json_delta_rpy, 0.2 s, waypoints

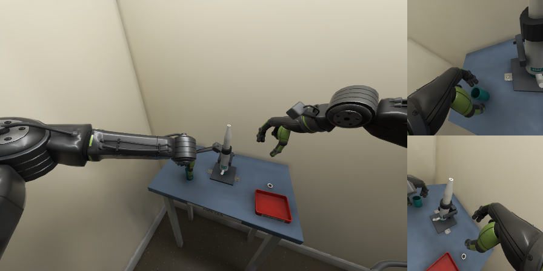R 405 -311 200, 8 19 -98, 100 -2 8, 54, tips 15 12 124, 24 81 125, 6 81 125, -10 40 66, -22 39 60. L 492 -51 53, -1 0 -100, -100 1 1, 53, tips 15 -13 124, 24 -81 125, 7 -81 125, -10 -41 63, -21 -39 57. Base. Camera 107 -23 486, 80 -19 -57, -23 -97 0

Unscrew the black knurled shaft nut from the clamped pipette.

{"right": {"position": {"x": 4.1, "y": 13.8, "z": -5.9}, "rotation": {"roll": 3.4, "pitch": -0.5, "yaw": -8.0}, "grip": 0.55, "index": {"index_x": 0.2, "index_y": 0.7, "index_z": 0.1}, "middle": {"middle_x": 0.0, "middle_y": -0.2, "middle_z": 0.0}, "ring": {"ring_x": 0.7, "ring_y": 0.0, "ring_z": -0.2}, "little": {"little_x": 0.4, "little_y": -0.7, "little_z": -0.4}}, "left": {"position": {"x": -1.5, "y": 1.4, "z": 39.0}, "rotation": {"roll": 0.0, "pitch": -0.2, "yaw": -2.2}, "thumb": {"thumb_x": 0.1, "thumb_y": -0.2, "thumb_z": 0.0}, "index": {"index_x": 0.1, "index_y": -0.9, "index_z": 0.0}, "middle": {"middle_x": 0.0, "middle_y": -0.5, "middle_z": 0.0}, "ring": {"ring_x": 0.0, "ring_y": -0.1, "ring_z": 2.0}, "little": {"little_x": -0.1, "little_y": -0.6, "little_z": 2.3}}}
